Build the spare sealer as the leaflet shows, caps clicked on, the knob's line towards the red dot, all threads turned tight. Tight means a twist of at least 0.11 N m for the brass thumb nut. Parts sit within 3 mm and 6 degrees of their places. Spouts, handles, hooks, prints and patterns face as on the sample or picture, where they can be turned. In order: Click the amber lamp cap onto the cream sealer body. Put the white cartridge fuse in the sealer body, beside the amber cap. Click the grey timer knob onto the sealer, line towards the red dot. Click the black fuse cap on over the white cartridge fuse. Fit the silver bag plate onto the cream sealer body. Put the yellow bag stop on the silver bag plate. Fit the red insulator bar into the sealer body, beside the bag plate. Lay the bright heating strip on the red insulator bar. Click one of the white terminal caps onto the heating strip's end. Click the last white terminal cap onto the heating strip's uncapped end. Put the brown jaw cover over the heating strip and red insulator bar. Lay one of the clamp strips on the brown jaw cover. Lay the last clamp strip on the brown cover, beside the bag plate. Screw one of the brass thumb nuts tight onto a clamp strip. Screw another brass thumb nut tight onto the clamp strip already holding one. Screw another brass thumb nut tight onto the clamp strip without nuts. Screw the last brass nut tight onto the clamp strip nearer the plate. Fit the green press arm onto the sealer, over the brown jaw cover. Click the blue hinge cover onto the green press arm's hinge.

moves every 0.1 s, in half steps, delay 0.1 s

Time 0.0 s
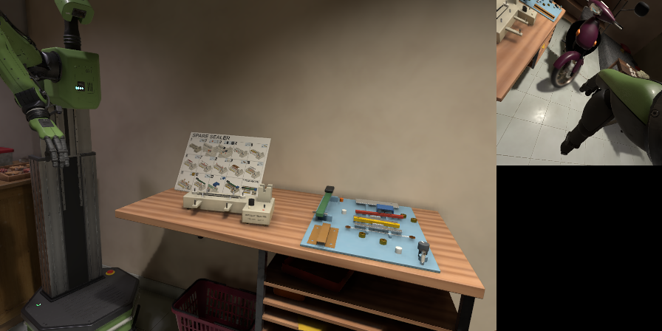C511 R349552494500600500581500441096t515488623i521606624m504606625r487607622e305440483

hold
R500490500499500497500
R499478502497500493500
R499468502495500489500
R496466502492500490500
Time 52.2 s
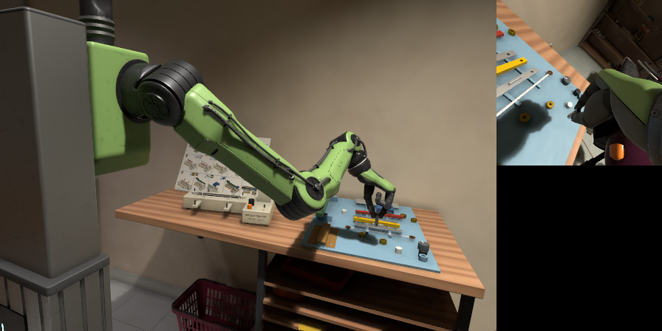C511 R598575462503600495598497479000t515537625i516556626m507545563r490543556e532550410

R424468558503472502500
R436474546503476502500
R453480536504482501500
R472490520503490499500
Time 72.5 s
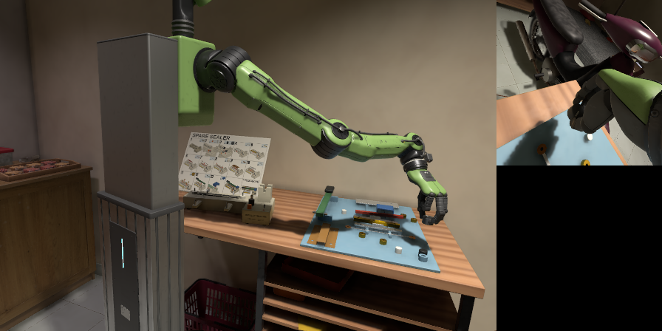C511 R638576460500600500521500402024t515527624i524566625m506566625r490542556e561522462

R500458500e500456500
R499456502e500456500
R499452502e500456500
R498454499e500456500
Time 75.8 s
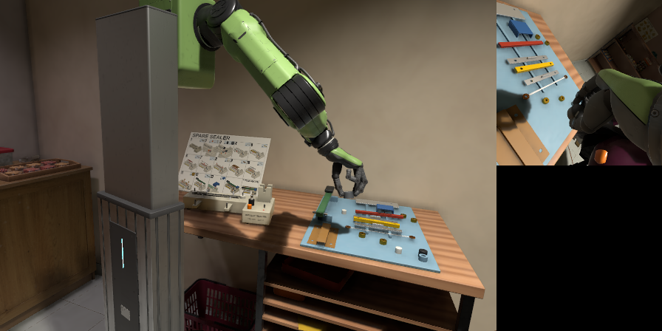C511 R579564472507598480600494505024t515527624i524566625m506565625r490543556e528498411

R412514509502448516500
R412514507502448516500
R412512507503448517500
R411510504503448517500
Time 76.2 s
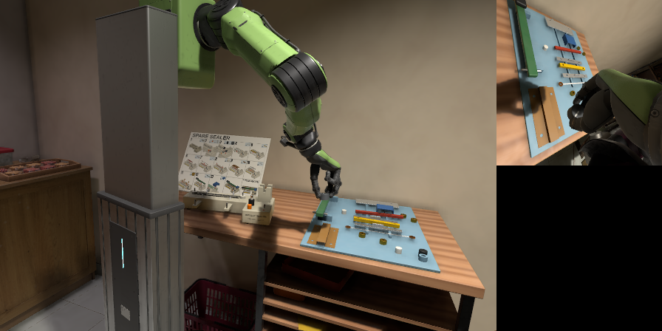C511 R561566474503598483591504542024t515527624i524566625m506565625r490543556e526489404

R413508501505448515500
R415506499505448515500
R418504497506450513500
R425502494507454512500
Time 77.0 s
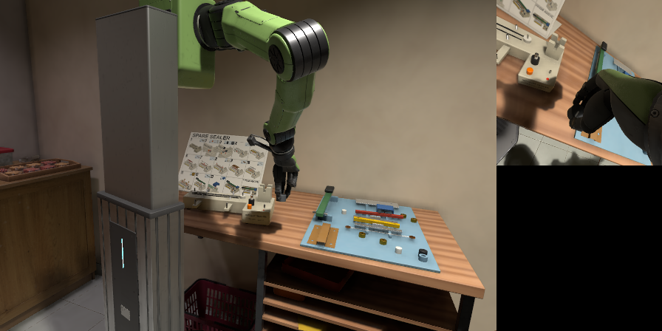C511 R530568475496599490545510589024t515527624i524566625m506565625r490543556e524476396

R500500500
hold
B500500501
B499500507
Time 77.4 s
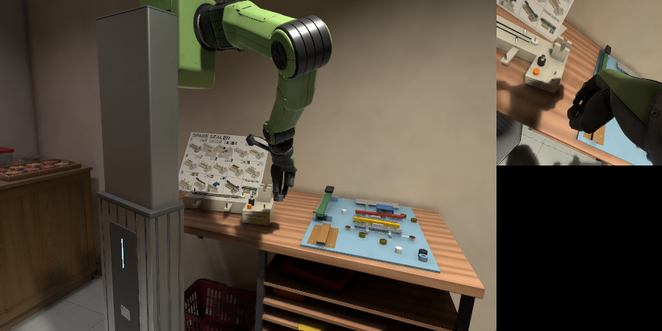C511 R529568474495599491542510590024t515527624i524566625m506565625r490543556e525475396

B498500519
B497500535
B496500548
B495500559
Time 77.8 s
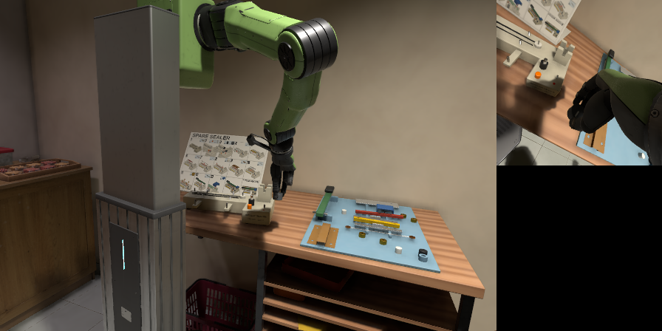C511 R529568479496599491536510593024t515527624i524566625m506565625r490543556e528475400

B494500568
B493500575
R499498502 B492499578
Rt500509498i500497499m500497499 B492500578
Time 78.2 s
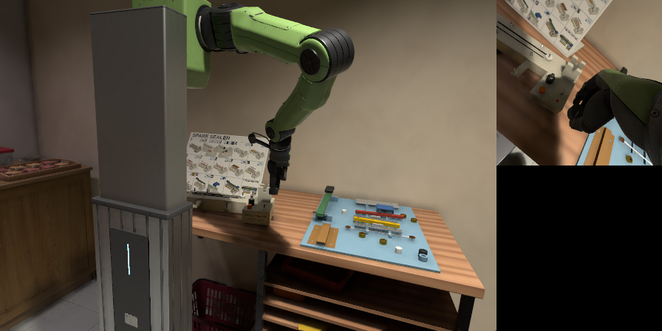C511 R526568494497599490517510598024t515527624i524566625m506565625r490543556e541475415

B493500575
B494500570
B495500563
B495500552
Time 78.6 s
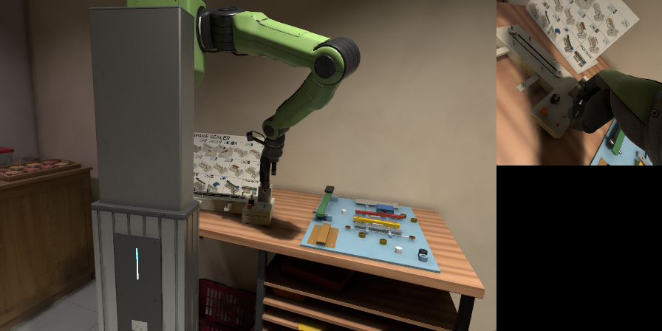C511 R520568508500599490496510599024t515527624i524566625m506566625r490543556e552475435

B496500540
B497500526
R501502498 B499500512
hold
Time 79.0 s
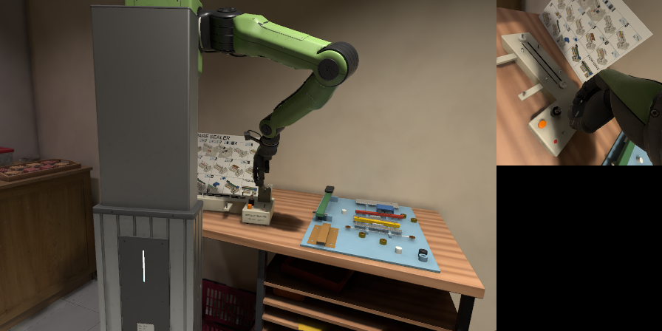C511 R516568515501599490486510598024t515527624i524566625m506566625r490543556e556475447

hold
hold
R508512491499504502500 B500500500
R517526482498508503500
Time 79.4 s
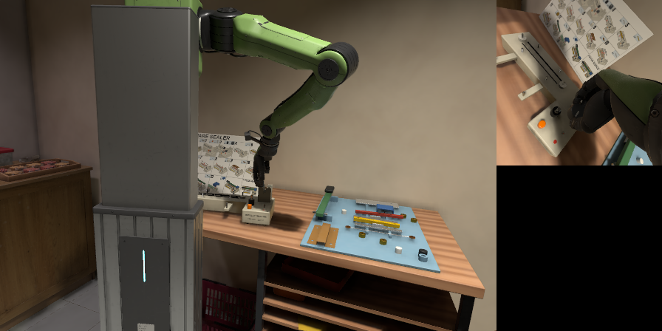C511 R516568515501599490486510598024t515527624i524566625m506566625r490543556e556475447

R523538477498510503500t502508498
R524544475501510503500
R516544479506508502500
R507540486509506501500
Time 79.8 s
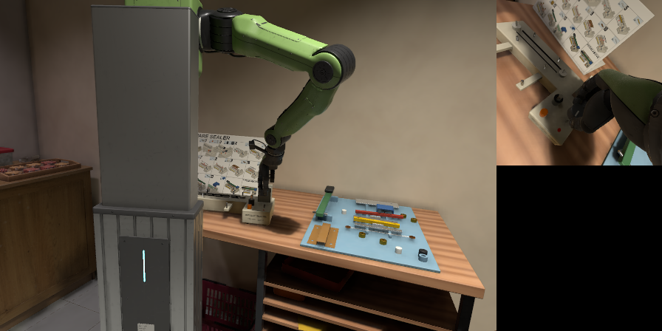C511 R521577510498599489492510599024t516527624i524566625m506566625r490543556e552477443

R502532494508502498500
R499522497507500497500
R499512502
hold
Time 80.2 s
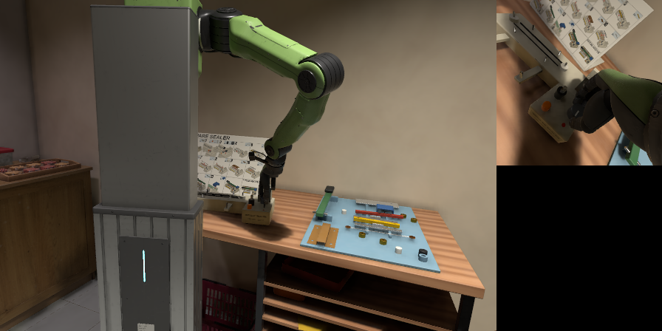C511 R521582509498600495494505600024t516527624i524566625m506566625r490543556e544483436

hold
hold
R501504498502500501500
R501510498503500499500t499508498
R498512499503500499500
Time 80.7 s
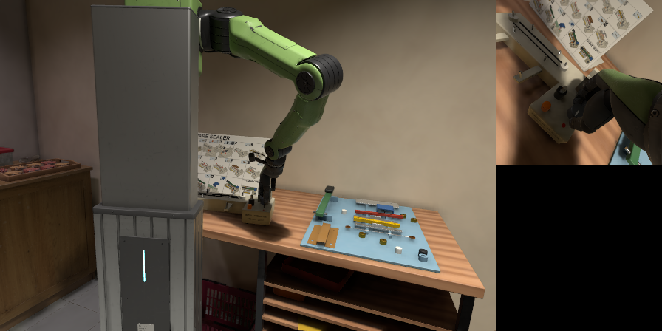C511 R522583509498600496494504600024t516527624i524566625m506566625r490543556e543484436

R498510499503500499500
R500512500503500499500
R500512500503500499500
hold
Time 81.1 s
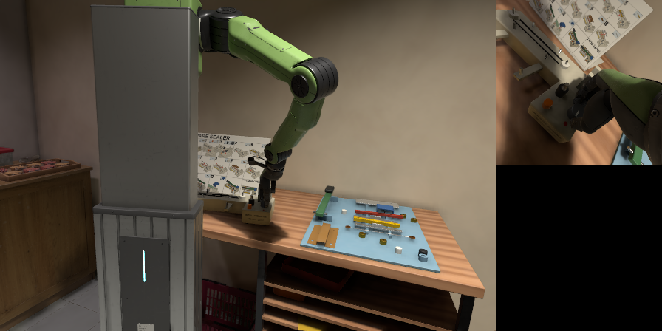C511 R522585509499600498494502600024t515527624i524566625m506566625r490543556e540487434

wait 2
R500500500500500500500
Rt501506499
Rt500502500i500499500m500499500
Rt500499500i500501500m500501500
Rt500498500i500502500m500502500
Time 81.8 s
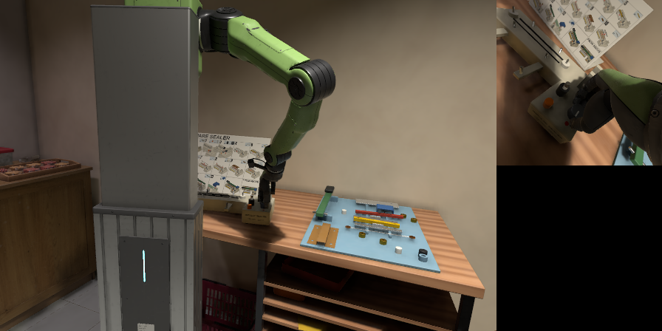C511 R521586509499600499494501600026t515526624i524567625m506567625r490543556e538488433

Rt500497500i500504500m500504500
Ri500503500m500503500
Rr500499502
Rt500499500m500501500r500499505
Rr500499505
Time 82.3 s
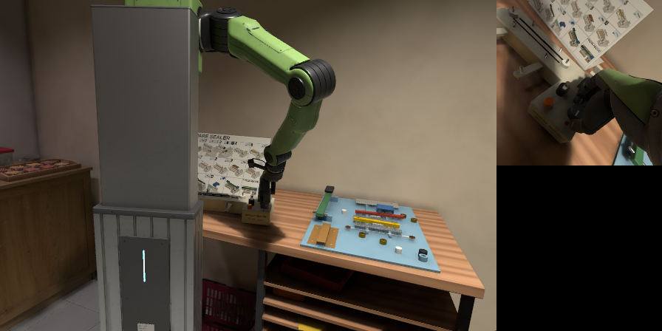C511 R522586509499600499494501600032t515524624i524570625m506570625r490542557e538488433

Ri499500500r500499506
R500498500r500499505
R502482501497492501500r500499504
R502468501497484501500
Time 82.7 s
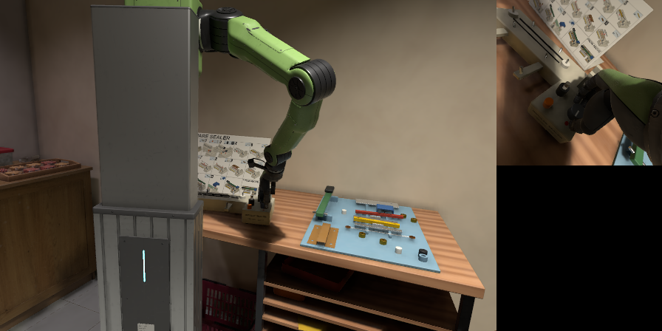C511 R522586509499600499494501600032t515523624i524570625m506571625r490541564e538487433

R502476501497486501500
Rr500500501
R498498499500498500500
hold
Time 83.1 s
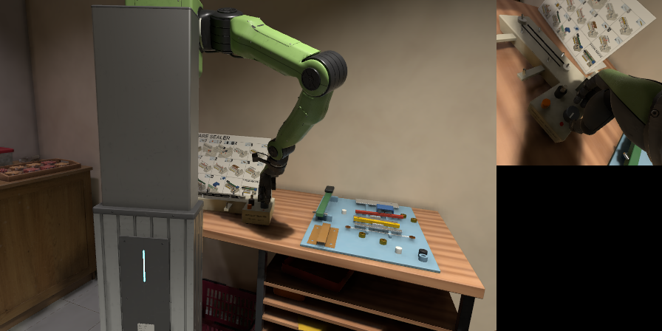C511 R522582509499600497486503599032t515523624i524570625m506571625r490540566e545482437

Rt500505500i500497500m500496500
Rt500512500i500489500m500488500
R500500500t500512500i500489500m500488500
Rt500503500i500496500m500498500
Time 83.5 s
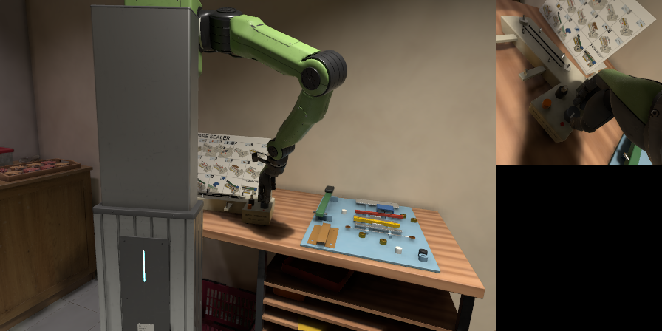C511 R522582508499600497486503599018t515531625i524564625m506563625r490540566e546482437

R498498499t501513496i499494498m500494497r500500499
Rt500502500i500497500m500497500r500499500
Rt501512496i499494498m500493498r500500499
Rt503525488i498487495m499488494r500500497
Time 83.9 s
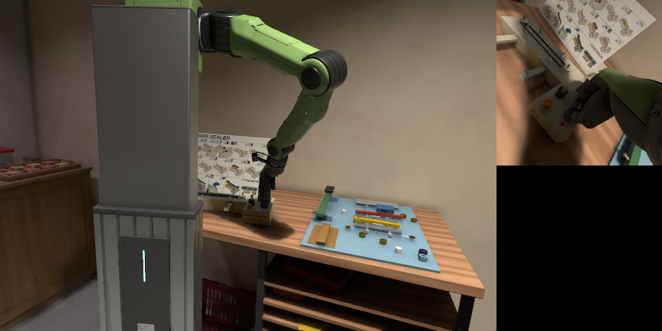C511 R522582508499600497486503599003t515539623i523557625m506557624r490540566e546482437

Rt500502500i500499500m500499500r500501500
Rt501502500i500498500m500499500r500500497
Rt500491503i501504501m501504502r500500502
Rt499492503i501501501m500503502
hold
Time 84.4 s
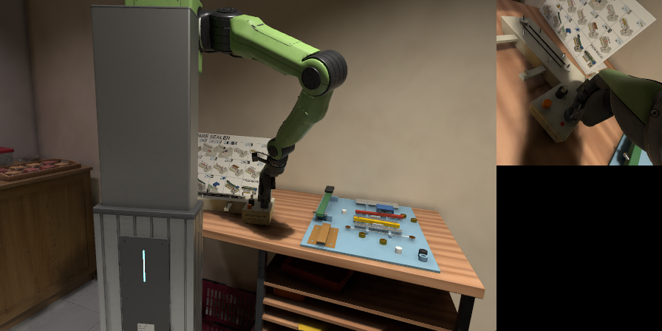C511 R522582508499600497486503599000t516544622i523555624m506554623r490540564e546482437

R500504500
R499508497503504499500
R499512497502506501500
R502514494500506500500
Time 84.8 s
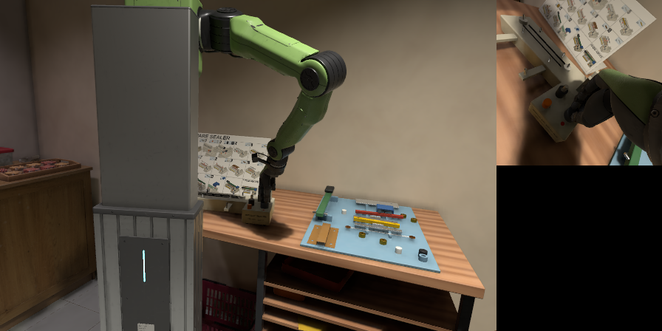C511 R522582508499600498487502599004t515537625i524556625m506556625r490540566e544482436

R503516492i500502501m501501501
R504518486498504499500t502502499
R507522483498506499500i501505502m501503502
R508526481498506499500t504505499m501505503
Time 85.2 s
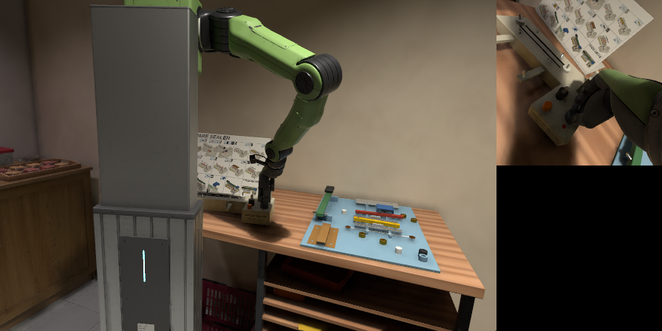C511 R521583509499600499489501599004t512534625i522552624m506553623r490540566e542484435

R502500501500500500500t505506499i502509503m501506503
R502500501t506507499i503510504m501508504
Rt506507499i503510504
R503504499t506508498i500501500m500506503
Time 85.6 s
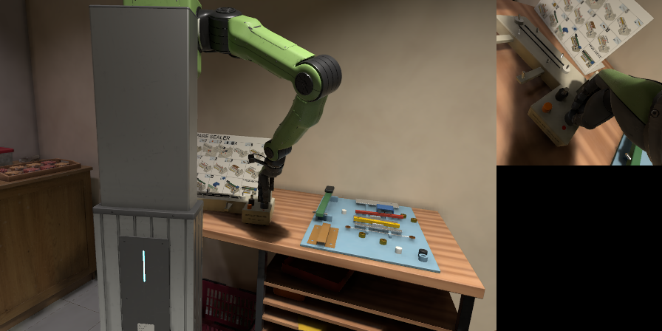C511 R520583510499600499490501599010t513533625i524558626m507556625r490540566e542485435

Rt505510498i499497499
Ri499497498m500507503
R507502497500498500500t506501498i500507499m500517503
R511500495499496502500t506492498i500514500m499526502
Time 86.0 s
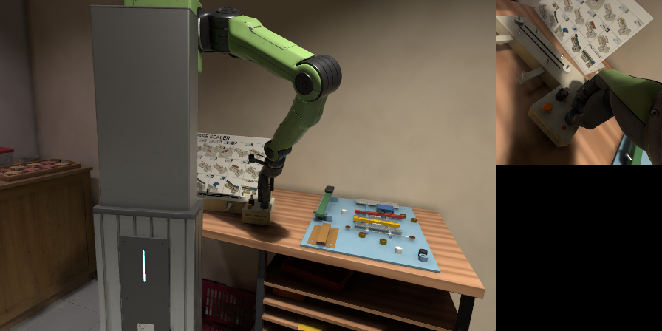C511 R520583510499600499489501599010t514532625i524558626m506556625r490540566e542485435

R511498495499496502500t505489498i500513500m499527501
Rt499489500m500510499
Rt496494501m501495499
Rt496497501m501492499
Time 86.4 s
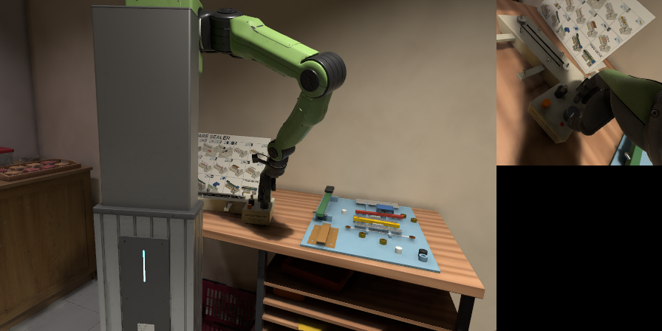C511 R522583509498600498487502599038t519524623i524572625m506581626r490540566e545483437

R500500500
Rm500497500
hold
hold
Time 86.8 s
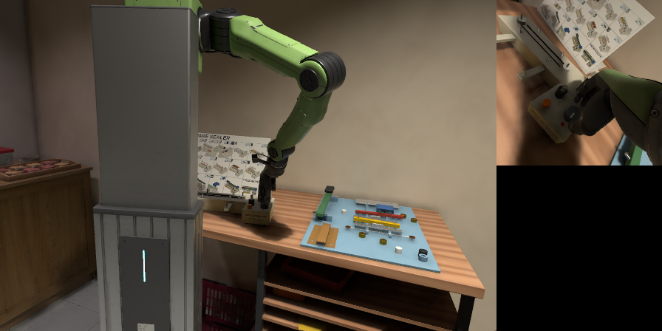C511 R522583509498600498487502599037t515521624i524572625m507573625r490540566e545483437

R498516499501510498500t500501500i500498500m500498500
R497530501504516498500t500504500i500495500m500494500
R497526501504514498500i500495500
Rt499504500i500495500m500494500
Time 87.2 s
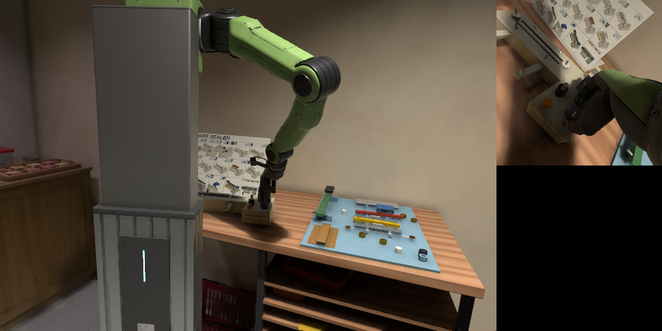C511 R522586509499600499493501600033t516522624i524570625m507571626r490540566e540487434

R500502500t499504500i500495500m500494500
Rt500504500i500495500m500494500
Rt500499500i500499500m500494500
R500498500500500500500t500503499i499498499m500498499
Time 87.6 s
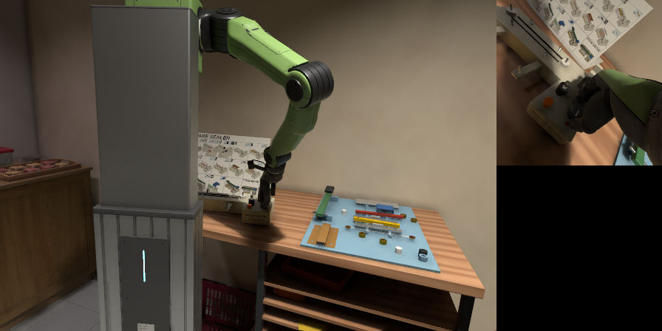C511 R522587509499600500495500600024t515525625i524565626m507564626r490540566e537489433

Rt500504499r500500498
R499496497500498500500r500500497
R498494499
R500494500500498500500r500500498
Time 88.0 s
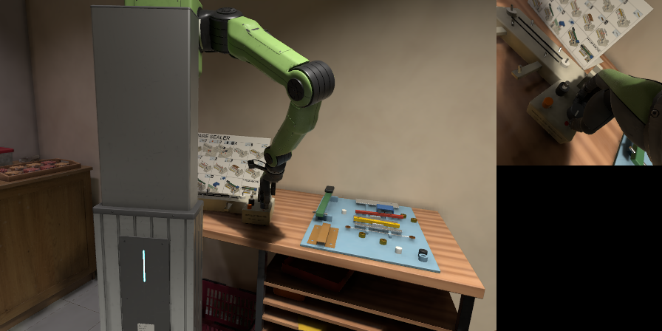C511 R522587509499600499494500600024t515526624i524566625m507564626r490541564e538488433

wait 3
Rt500502500i500498500m500498499r500500499
Rt500501500i500499500m500499500r500500499
Rt500499500i500501500m500501500r500500501
Rt500498500i500502500m500502500r500500501
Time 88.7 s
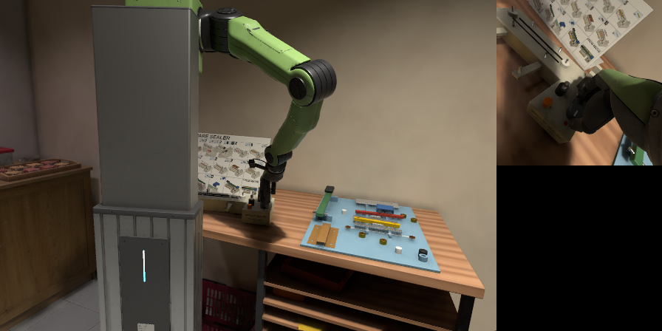C511 R522586509499600499494501600026t515525625i524567626m507565626r490541562e539488434

Rt500496500i500503500m500503500
Rt500496500i500504500m500504500
R500498500t500498500i500504500m500507500r500500501
Rm500505499r500500502
Rr500500503
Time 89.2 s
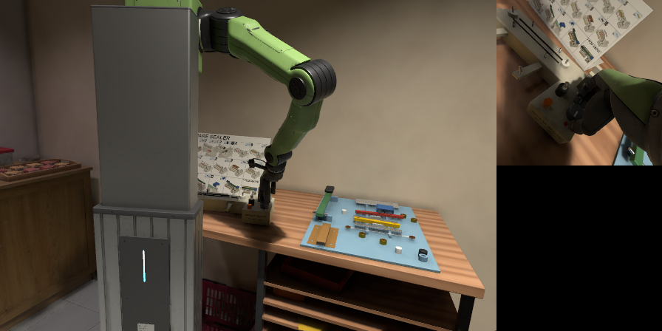C511 R522586509499600499494501600034t515521624i524571626m507570626r490541563e539487434

hold
hold
hold
R503480499493500503500
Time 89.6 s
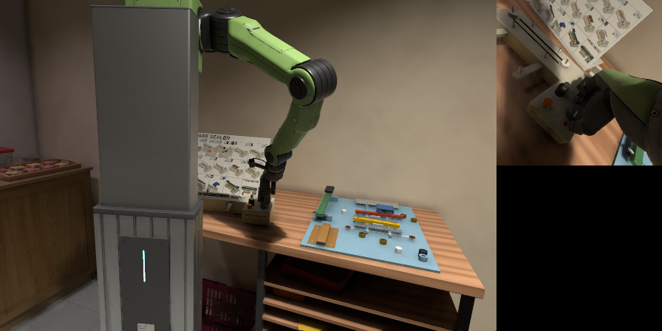C511 R522586509499600499494501600036t515521624i524572626m507573625r490540566e539487434

R504458501486500503500
R502440504478500497500
R498436506475500491500
R495442504480500487500
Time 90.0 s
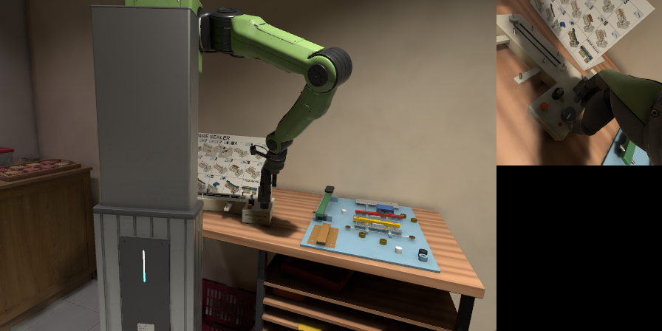C511 R522577509499599488494512599036t515521624i524572626m507573625r490541566e549479440

R494458501485500486500
R497476498492500490500
hold
hold
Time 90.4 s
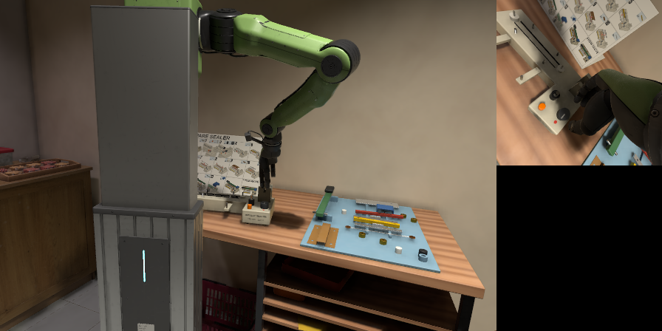C511 R522570509507597479495522597036t515521624i524572626m507573625r490541566e558473449

hold
hold
hold
Rt500499500i499502500m499499500
Rt500492501i498510501m499490494
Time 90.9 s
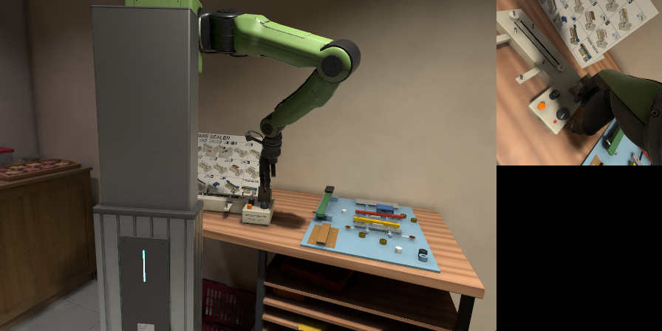C511 R522570509507597479495522597036t515521624i524572626m507573625r490541566e558473450

Rt500480501i495521501m498478479
Rt501472499i495528498m500473459
Rt501475497i494522496m501482461
Rt500485497
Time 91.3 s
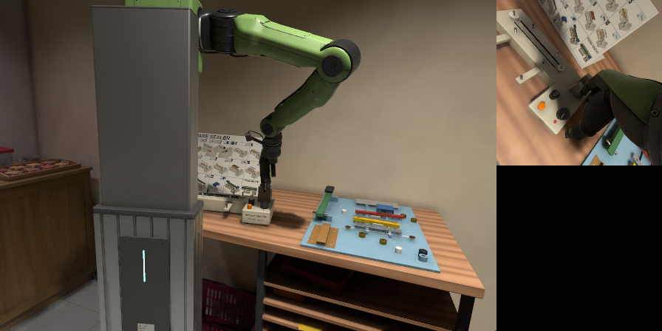C511 R522570509507597479495522597053t515503626i520594627m505549602r490541566e558473450

Rm500500489
Ri499501500m500500495
Rt500499500m500500496
hold
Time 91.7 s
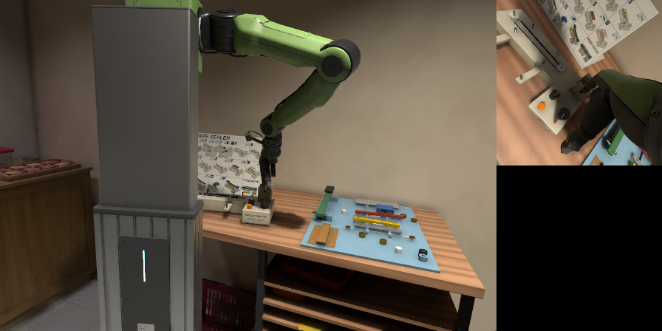C511 R522570509507597479495522597071t515488623i516606623m506543576r490541566e558473450

hold
R510492518503510495500t500515502i499486502
R521486538505522489500t500517502i499482502
R539486557507536486500t500515501i500485501
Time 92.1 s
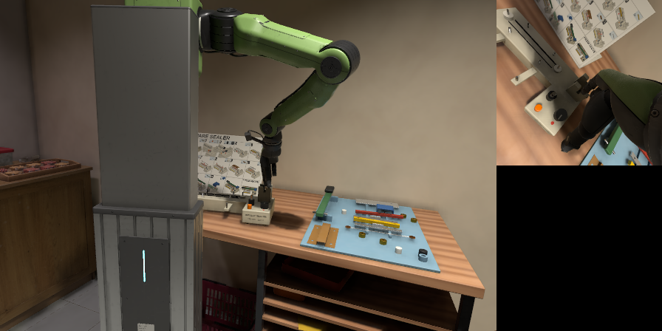C511 R523569511508598480500521598060t515495624i515597625m506543574r490541566e557473449

R558492569509544482500t500511500i500489500
R574502573513546484500t500511500i500490500
R583512571513544487500t500513500i500489500
R588518570515542488500t500511500i500489500
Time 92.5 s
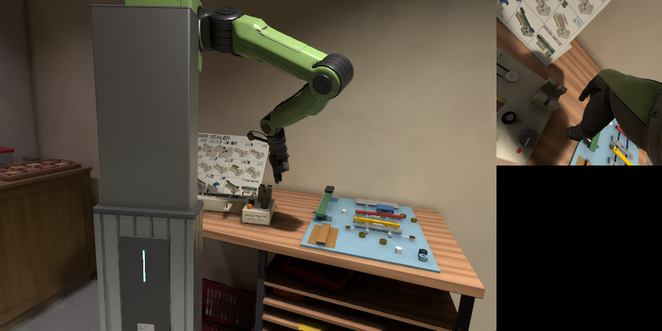C511 R536568524513598483531512594036t515511625i515581626m506543574r490541566e554482450

R588520570514540490500t500509500i500495500
R589520568515540491500t500502500i500495500
R590516571514542493500t500503500
R593510573514544493500t500502499i500494499
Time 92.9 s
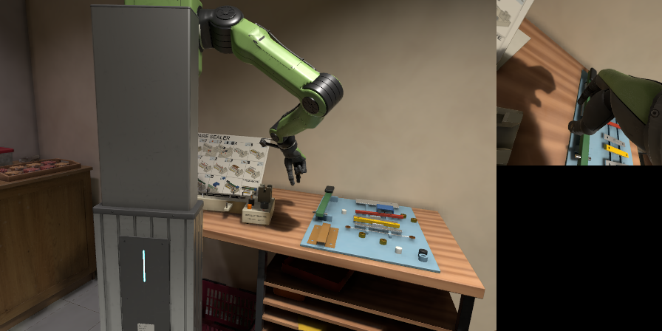C511 R554572538515598489558500582022t515521625i515573626m506543574r490541566e550494455

R593506573513544494500t500502500i500499500
R595506570511544495500
R594506569511544498500
R595508567511542498500
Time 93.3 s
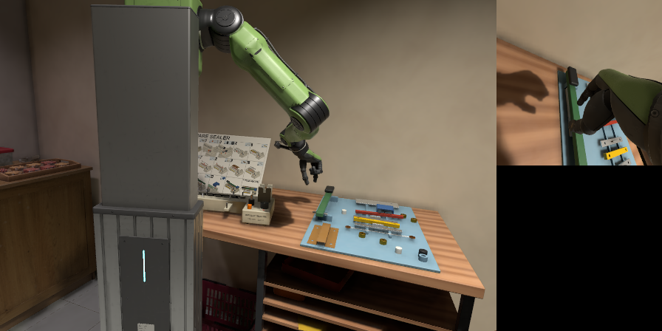C511 R573575552515598492580492559020t515522625i515571626m506543574r490541566e546506468

R597508564512542500500
R593506559511540502500
R586504554511538505500
R571498544509530504500
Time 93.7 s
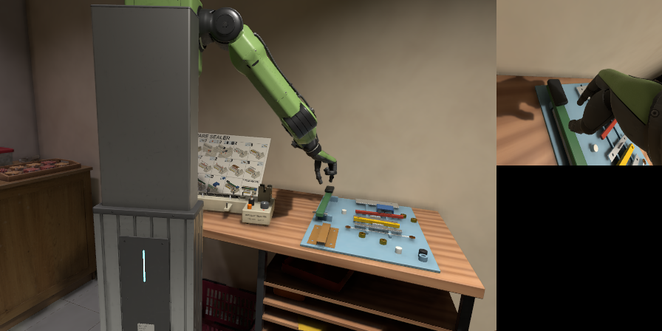C511 R591577565512599495594491532020t515523625i515571626m506543574r490541566e543512487

R551496531508524503500
R529494514504514501500
R512496503
hold
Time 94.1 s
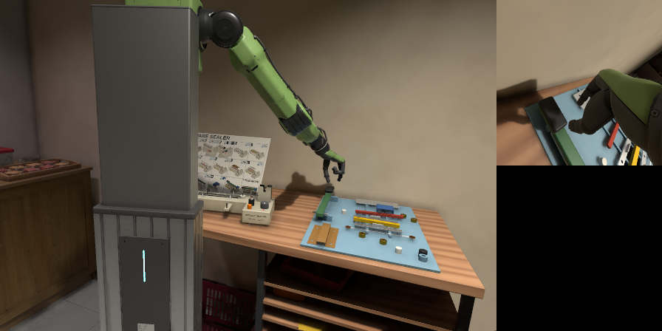C511 R600577571508600498598492518020t515523625i515571626m506543574r490541566e542512501

hold
hold
R500500500500500500500
B500500497
B501500489
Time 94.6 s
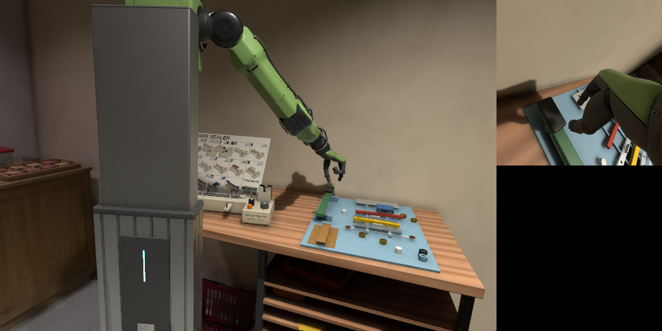C511 R601577571508600498598492518020t515523625i515571626m506543574r490541566e542511501

B502500477
B503500464
R501500498 B504500453
R502500497 B504500443
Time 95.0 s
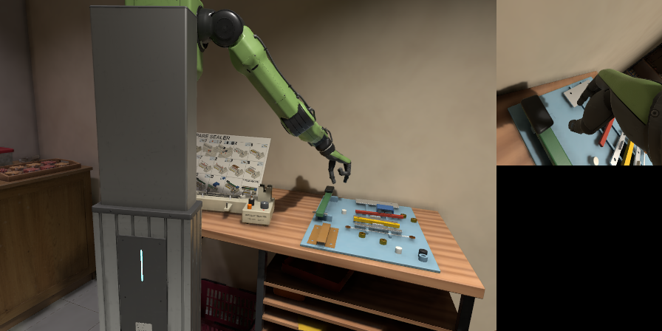C511 R606577563508600498599492512020t515523625i515571626m506543574r490541566e544511496

B505500434
R499500497 B506500427
B506500422
R500500500500502500500 B506500419
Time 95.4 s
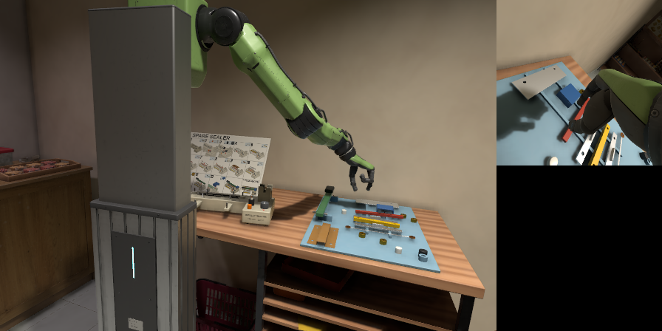C511 R620577533508600496599492494020t515523625i515571626m506543574r490541566e546511479

B506499418
B507499419
R498500499 B506500421
B506500426
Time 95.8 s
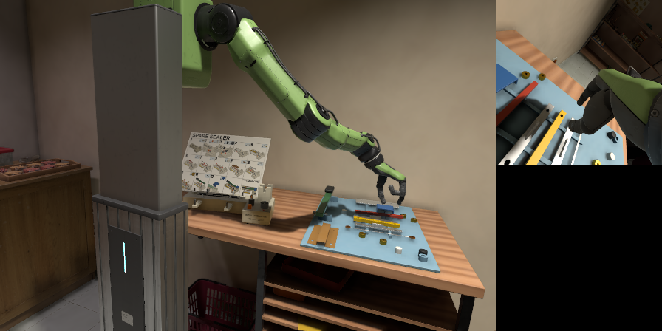C511 R629577493507600495595492470020t515523625i515571626m506543574r490541566e545511458

B505500432
B505500440
R499498502 B504500450
B503500461
